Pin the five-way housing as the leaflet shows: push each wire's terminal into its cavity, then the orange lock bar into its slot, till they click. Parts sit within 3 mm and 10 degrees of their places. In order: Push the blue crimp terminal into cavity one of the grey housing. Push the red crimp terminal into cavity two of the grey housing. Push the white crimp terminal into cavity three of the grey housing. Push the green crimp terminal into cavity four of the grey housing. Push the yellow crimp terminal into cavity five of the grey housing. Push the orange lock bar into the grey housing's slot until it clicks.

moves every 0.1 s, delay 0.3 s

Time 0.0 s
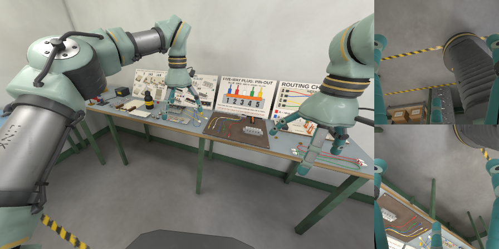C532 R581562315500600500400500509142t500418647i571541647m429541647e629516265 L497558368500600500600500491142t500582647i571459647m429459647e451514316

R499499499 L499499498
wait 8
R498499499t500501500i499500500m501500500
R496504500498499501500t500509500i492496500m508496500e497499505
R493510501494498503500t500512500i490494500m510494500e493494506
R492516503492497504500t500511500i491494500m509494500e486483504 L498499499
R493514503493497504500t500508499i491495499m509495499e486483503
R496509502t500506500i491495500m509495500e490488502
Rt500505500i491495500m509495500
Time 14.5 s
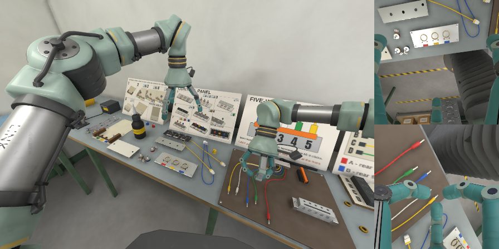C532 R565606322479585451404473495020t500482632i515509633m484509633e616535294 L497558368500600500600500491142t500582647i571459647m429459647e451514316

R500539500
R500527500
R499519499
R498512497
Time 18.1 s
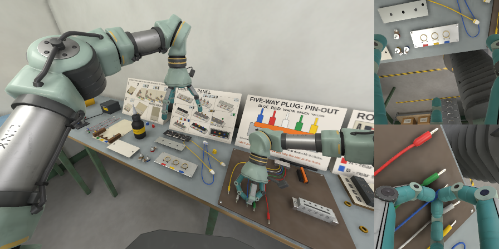C532 R562630316479585452404473496006t500489633i508505633m490507633e618551297 L497558368500600500600500491142t500582647i571459647m429459647e451514316

Rt500504498i497498497m505496496
R500499499t500505497i496498496m507496495
R500495499
R500491499
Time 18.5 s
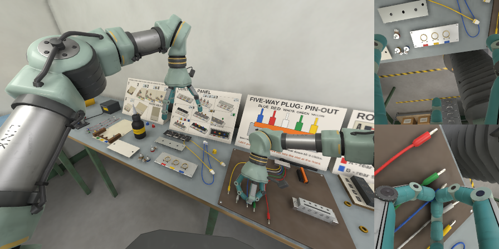C532 R562630316479585452404473496004t500489633i506503633m490507634e618551297 L497558368500600500600500491142t500582647i571459647m429459647e451514316

R500488500t500504498i498499499m504495497
R500485501t500503498i499500499
R500483501
R500483501m503496497
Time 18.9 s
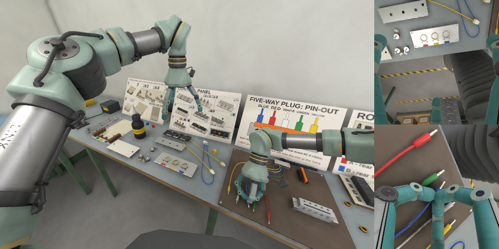C532 R562629316479585452404473496002t500489633i505502631m492507633e618550296 L497558368500600500600500491142t500582647i571459647m429459647e451514316

hold
hold
hold
hold
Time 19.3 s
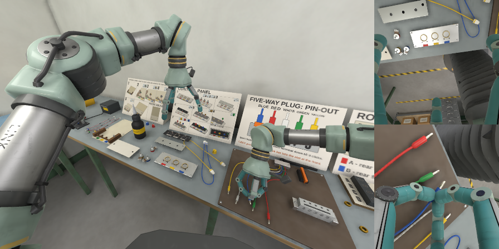C532 R563624317479585452404473496002t500489633i505503631m492507633e618548296 L497558368500600500600500491142t500582647i571459647m429459647e451514316

hold
hold
hold
hold
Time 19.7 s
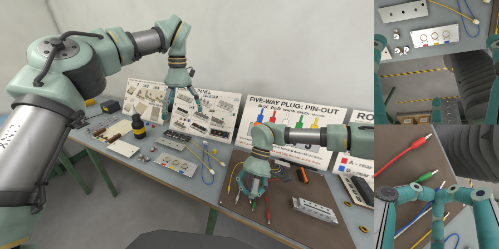C532 R563624317479585452404473496002t500489633i505503631m492507633e618547296 L497558368500600500600500491142t500582647i571459647m429459647e451514316

hold
hold
hold
hold
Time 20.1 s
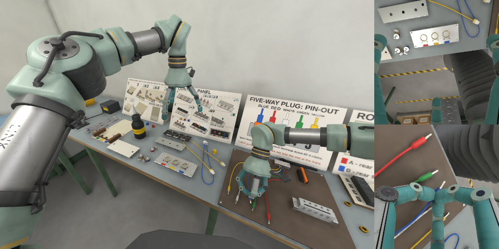C532 R563624317479585452404473496002t500489633i505503631m492507633e618547296 L497558368500600500600500491142t500582647i571459647m429459647e451514316

hold
hold
R500494500503495504500
R500488500507490508500
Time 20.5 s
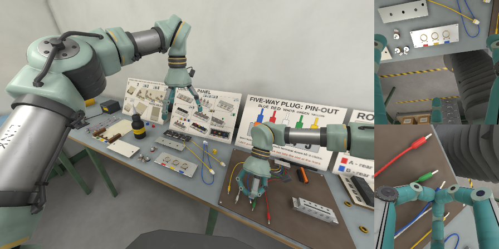C532 R563624317479585451404473496002t500489633i505503631m492507633e618547296 L497558368500600500600500491142t500582647i571459647m429459647e451514316

R501480501512482515500
R503473500516476520500
R508467501518472523500
R514463500519470525500
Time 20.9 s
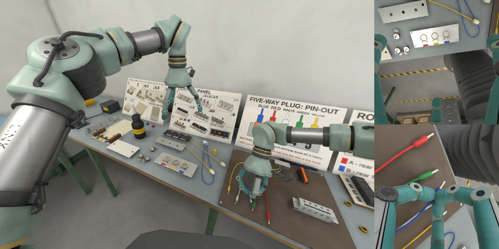C532 R563622317477586453406469489002t500489633i505503631m492507633e619546295 L497558368500600500600500491142t500582647i571459647m429459647e451514316

R522464499519469525500t500504498i498499499m504495497
R529468497519469525500t500504497m504495496
R536475496520469525500
R541483494520469525500
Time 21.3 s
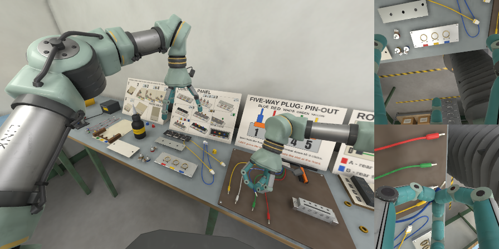C532 R566612318468587462424453455002t500489633i505503631m492507633e626544288 L497558368500600500600500491142t500582647i571459647m429459647e451514316

R544490493520469526500e522510468
R545495492520469526500
R545497492520469525500
R545499492520469525500
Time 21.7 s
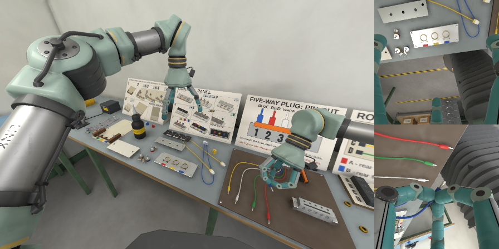C532 R577605317456584468459450424002t500489633i505503631m492507633e635545276 L497558368500600500600500491142t500582647i571459647m429459647e451514316

R544501492520469525500
R544503492520468525500
R543507492520468525500
R541511493520468525500
